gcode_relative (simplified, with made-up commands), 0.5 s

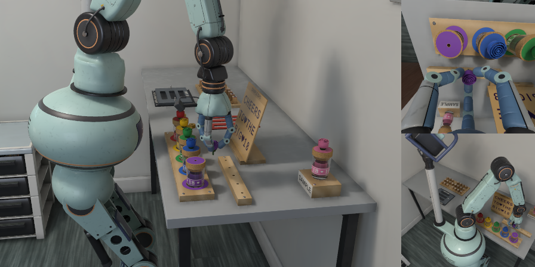R 261 -245 113, 1 0 -100, 47 88 1, 20, tips 0 -16 146, 16 10 146, -16 10 146. Base. Camera 37 -1360 594, 16 92 -37, 99 -17 1

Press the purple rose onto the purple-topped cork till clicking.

G91 G1 X-48.9 Y-33.9 Z19.1 A-0.1 B-0.1 C-2.1 S5.7
